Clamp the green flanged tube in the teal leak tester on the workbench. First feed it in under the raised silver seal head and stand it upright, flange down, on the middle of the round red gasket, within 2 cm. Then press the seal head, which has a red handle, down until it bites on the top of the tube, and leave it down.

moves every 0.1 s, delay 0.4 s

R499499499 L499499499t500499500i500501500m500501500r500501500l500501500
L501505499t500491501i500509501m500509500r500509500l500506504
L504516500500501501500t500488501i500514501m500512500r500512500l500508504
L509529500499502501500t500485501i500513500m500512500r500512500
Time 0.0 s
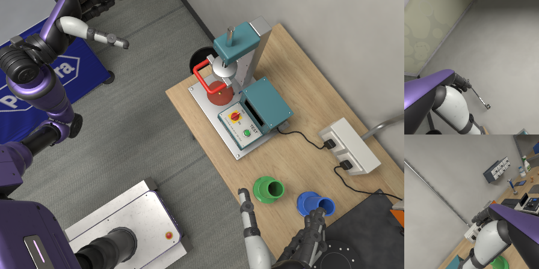C577 R548671242521533592596511475168t526482716i537682718m507683719r478684713l451681680e550670082 L433678389597519513512506401168t526518716i537318718m507317719r478316713l451319680e339784328

L514541498499502501500t500494500i500504500m500511500r500511500
L519546492499502501500t500495500i500504500m500505500r500505500l500501501
L522545487498501501500t500499500i500501500m500499500r500504500l500503502
L525541482498501501500t500492501i500506500m500500501l501506503e502519459
L527538476498502501500t500499500i500501500m500501500l501500500
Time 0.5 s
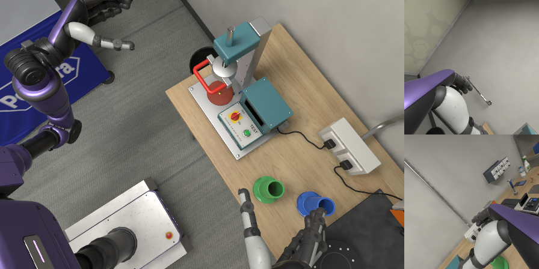C577 R548671242520533592596511475168t526482716i537682718m507683719r478684713l451681680e550670081 L436688388597522510509506401145t527503718i537334719m507330719r478330713l451328684e337788322

L528534472498502501500t500493501i500503501m500503500l500503501
L530529469498502502500t500503500i500499500m500502500l500502501e499508480
L532525466498503502500e494503492
L531522464498504502500e501502493
L531519462499504502500e499500500
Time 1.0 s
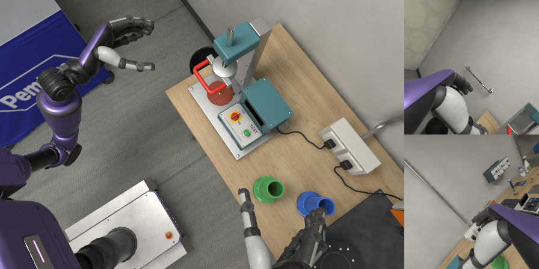C577 R548671242520533592596511475168t526482716i537682718m507683719r478684713l451681680e550670081 L450712379597524506505504400136t527498718i537337719m507334720r478335713l452331686e334800299

L532516461499503502500e502499503
L531514460499503501500e504498507
L532512458499504501500e508498506
L532511458e510497510
L532509458499504501500e514497510
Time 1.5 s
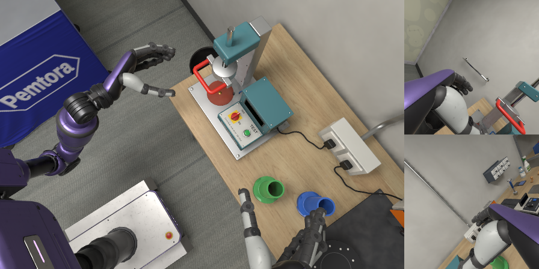C577 R548671242521533592596511475168t526482716i537682718m507683719r478684713l451681680e550670082 L466724362596527504503503400138t526500718i537337719m507336720r478335713l452333687e331804288

L531509457e515495514
L532507456e515492523
L532506457499505501500e520491525
L532505457e524490527
L532504456e527488530
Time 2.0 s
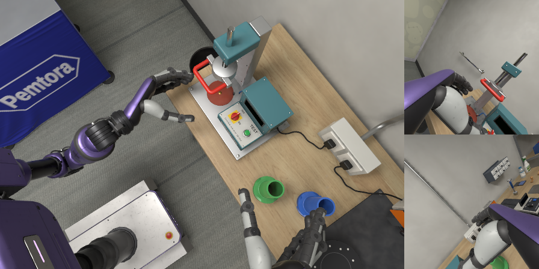C577 R548671242521533592596511475168t526482716i537682718m507683719r478684713l451681680e550670082 L486731337596528504503502400138t527500718i537336719m507336720r478335713l452334687e336805285

L531503456e531486527
L531502456e534485526
L531501457499505502500e537482528
L531501457e541476534
L532500457499505502500e544470538
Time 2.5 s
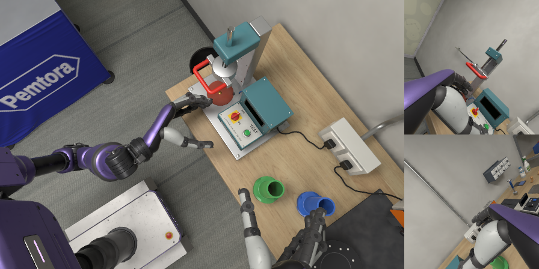C577 R548671242521533592596511475168t526482716i537682718m507683719r478684713l451681680e550670082 L502734315596528503503502400138t527500718i537336719m507336720r478335713l452334687e348802291

L531500457e544475523
L531499457499505503500e540485498
R498499499 L530498456e537491483
L530497456499504502500e535491477
L528498458e531492476
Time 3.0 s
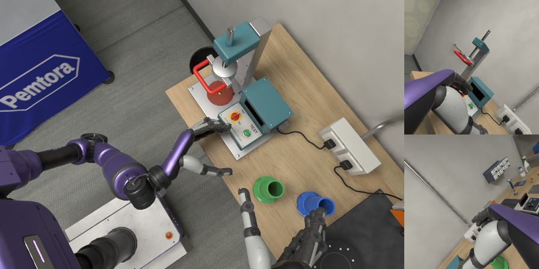C577 R548671242521533592596511474168t526482716i537682718m507683719r478684713l451681680e550670082 L520734288596528503502502400138t527500718i537336719m507336720r478335713l452334687e370793301

L526496460499503501500e528492477
L520497468499503501500e523489489
L513497479e519485507
L506499490e512488515
hold
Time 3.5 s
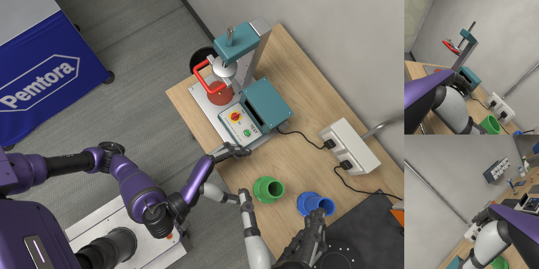C577 R548671242521533592596511474168t526482716i537682718m507683719r478684713l451681680e550670082 L536734267595530500500501400138t527500718i537336719m507336720r478335713l452334687e392787289

hold
hold
hold
hold
L507503499t500497500i500505500m500504500r500505500l500504502
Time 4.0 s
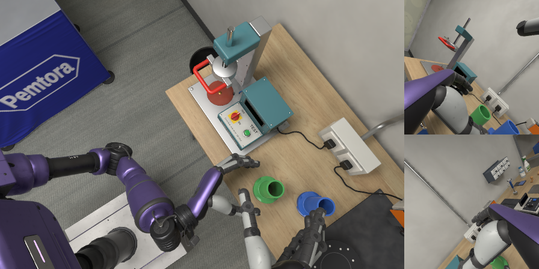C577 R548671242521533592596511475168t526482716i537682718m507683719r478684713l451681680e550670082 L542734256595531498498500400138t527500718i537336719m507336720r478336713l452334687e401782287

L516508499t500490500i500512500m500511500r500512500l500510504
L525512499i500512500m500511500r500512500e509491506
L530515499t500491500i500512500m500512500r500512500l500509502e516482516
L530515499t500491500i500512500m500512500r500512500l500513500e516483513
L527513499t500491499i500512500m500512499r500512500l500511500e515484511
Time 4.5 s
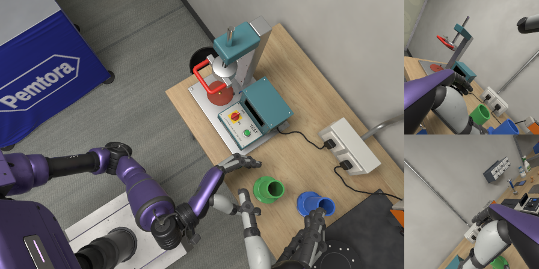C577 R548671242520533592596511475168t526482716i537682718m507683719r478684713l451681680e550670081 L545735256595531497497500400133t527498718i537340719m507338720r478339713l452336688e401782287

L519509498t500491499i500512500m500512499r500512500l500510499e513484512
L511505500t500490500i500512500m500512500r500512500l500512500e509487511
L504502500t499489500i500512500m500512500r500512500l500512500e505492508
Lt500489500i500512500m500512500r500512500l500513500e502496505
L499498499501501501500t500490500i500511500m500512500r500511500l500511500
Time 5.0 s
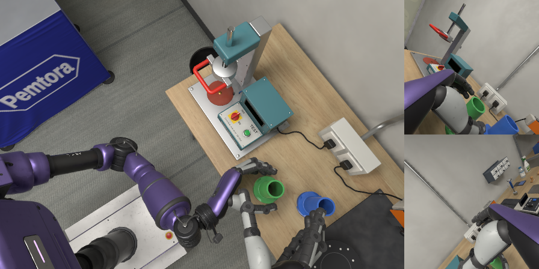C577 R548671242521533592596511474168t526482716i537682718m507683719r478684713l451681680e550670082 L561743256595530498498500400096t527482718i537361719m507359719r478360713l452356691e408775291

Lt500490500i500505500m500505500r500505500l500505500
Lt500490500i500504500m500505500r500504500l500503500
Lt500495499i500503499m500501499r500504500l500505500
Lt501484496i500511497m500506498
Lt502471493i499517496m500509497r500504499
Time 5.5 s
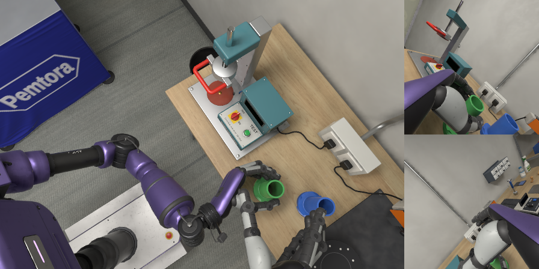C577 R548671242520533592596511475168t526482716i537682718m507683719r478684713l451681680e550670081 L563744256595531497497501400061t527466718i537380720m507378719r478379713l452375691e411772294

Lt502467493i499517496r500505499
L498499498t502466492i499519495m500511497l500502500
Li500520495l500503500
L498499499499500500500
L499499499
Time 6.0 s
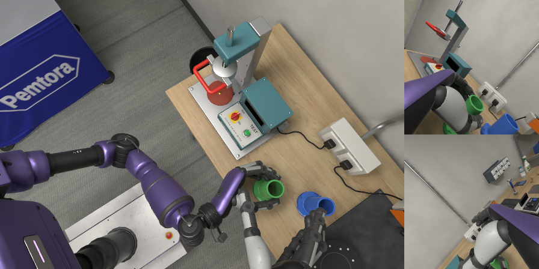C577 R548671242520533592596511475168t526482716i537682718m507683719r478684713l451681680e550670081 L563744256595531497497501400058t527464717i537381719m507379719r478381713l452380691e411771294

hold
L499493499
L498483499500498500500e511490500
L488476502500496500500e512487504
L472478506500495500500e503494507
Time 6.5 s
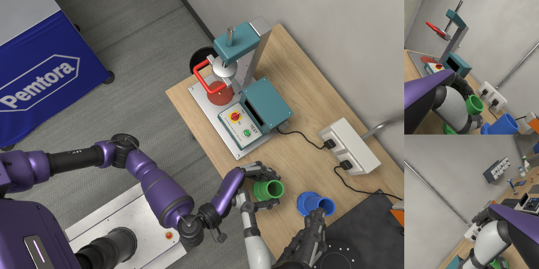C577 R548671242520533592596511475168t526482716i537682718m507683719r478684713l451681680e550670081 L563744256595531497496500400057t527463717i537382719m507380719r478381713l451383691e411771294

L459485511500494500500e492503508
L454493515500493500500e485509510
L455497519500493499500e482511512
L458499524500493499500e480510515
L461500530500493500500t500466492r501505499e479508518
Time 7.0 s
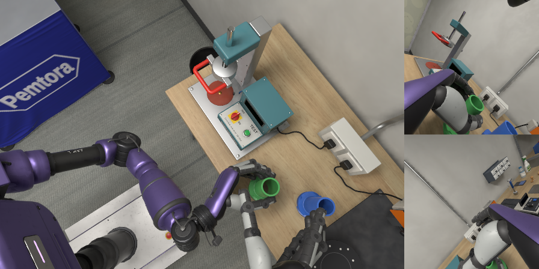C577 R548671242520533592596511475168t526482716i537682718m507683719r478684713l451681680e550670081 L554736258595531502502500400057t527463717i537382719m507380719r478382713l451383691e413769295

L465499535501493500500e479506520
L469499538501492500500e480504521
L471499541500492500500e477508514
L472498542500492500500
L472499542501492500500
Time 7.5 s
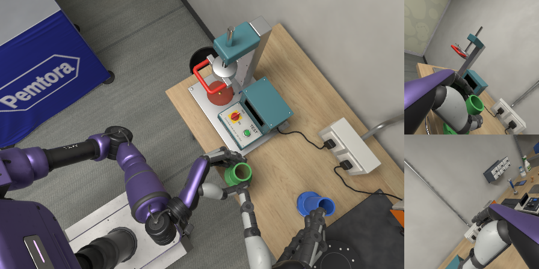C577 R548671242520533592596511475168t526482716i537682718m507683719r478684713l451681680e550670081 L531735272594531513514500401057t527464717i537382719m507380719r478382713l451383691e403774303

L472499542501491499500e475510509
L473498542501491499500e471521492
L472498542501491499500e470525484
L471499542501491499500e471524482
L471499542501490499500e473522480
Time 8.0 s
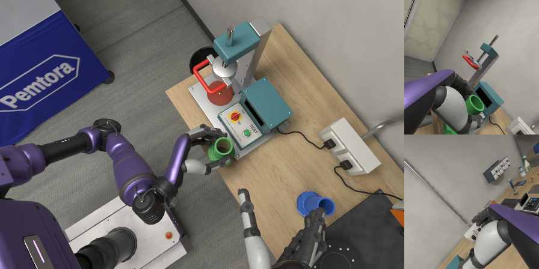C577 R548671242520533592596511475168t526482716i537682718m507683719r478684713l451681680e550670081 L516735293592532522524500403057t527464717i537382719m507380719r478382713l451383691e389778312

L471499542501490498500e476517484
L472499540501490498500e479515485
L474499537501491499500e483513485
L479499530501492499500
L485499520501493499500e495504493
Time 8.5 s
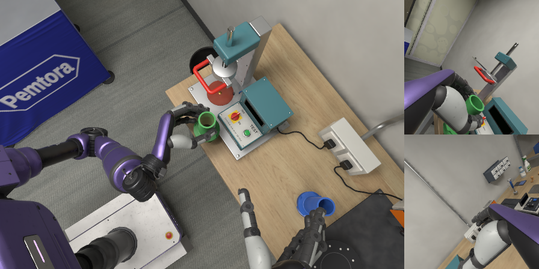C577 R548671242520533592596511475168t526482716i537682718m507683719r478684713l451681680e550670081 L500735320588533534536500407057t527464717i537382719m507380719r478382713l451383691e372789307

L491499511502494499500e501504489
hold
hold
hold
hold
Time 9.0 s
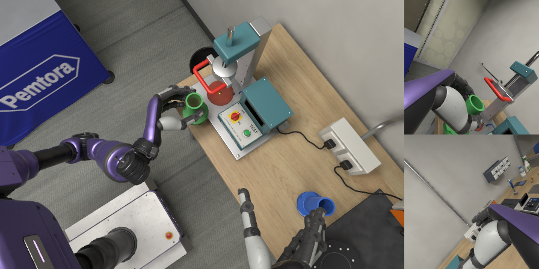C577 R548671242520533592596511475168t526482716i537682718m507683719r478684713l451681680e550670081 L489734337585532542544500410057t527464717i537382719m507380719r478382713l451383691e361795303

L506499506
L514500513
L521501518e513493508
L523500520e514492510
L523500521e515491509
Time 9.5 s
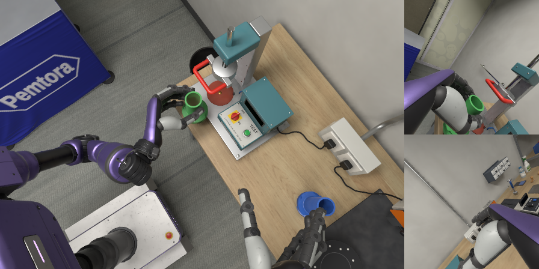C577 R548671242520533592596511475168t526482716i537682718m507683719r478684713l451681680e550670081 L489735337584531545547501412057t527464717i537382719m507380719r478382713l451383691e361796301

L523499521e515491508
L523500521e515491508
L523500521e516491509
L521500519t500466492r500506498e515491508
L518500517e513491506
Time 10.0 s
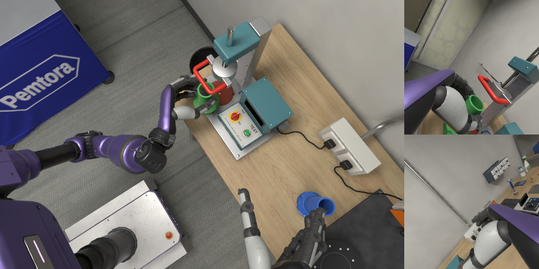C577 R548671242521533592596511475168t526482716i537682718m507683719r478684713l451681680e550670082 L502736349584531545547501412057t527464717i537382719m507380719r478382713l451383691e367792304

L512501511e509494504
L506503506
L502505503
L500506501
hold
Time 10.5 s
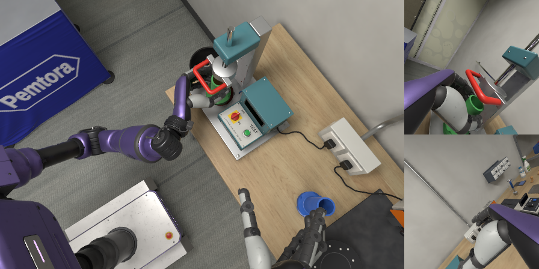C577 R548671242521533592596511475168t526482716i537682718m507683719r478684713l451681680e550670082 L514737360584531545547501412057t527464717i537382719m507380719r478382713l451383691e374788307

hold
L499501500
hold
Lt499474495i499514497m501508498r501504499
L498501499t500491499i500505499m500503499r500501500
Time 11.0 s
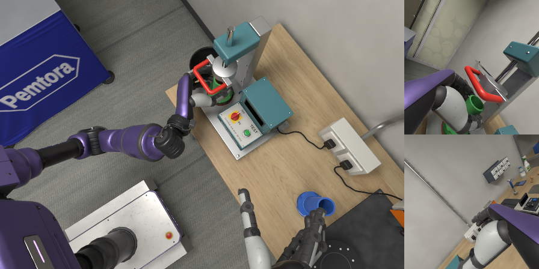C577 R548671242520533592596511475168t526482716i537682718m507683719r478684713l451681680e550670081 L516739361584531545547501412057t527464717i537382719m507380719r478382713l451383691e373788308

L497501499t500501500i500499500m500499500r500499500l500499500
L497501499t500502500i500498500m500498500r500498500l500497500
L497501499t500502500i500497500m500496500r500496500l500496500
L497500499t499503500i500496500m500496500r500495500l500495500
L497499498t499509500i500486500m500488500r500484500l500482500
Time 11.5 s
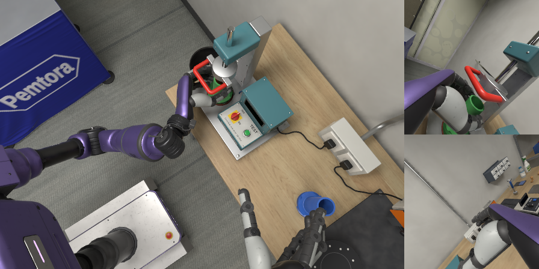C577 R548671242520533592596511475168t526482716i537682718m507683719r478684713l451681680e550670081 L516739361584531545547501412058t527465718i537382719m507380719r478382713l451383691e373788308

L496498498t498508499m500489500l500481500
L494498496t499504500
L488498493t500497500r500498500e497500501
L482497490e493502501
L476495487e490504499
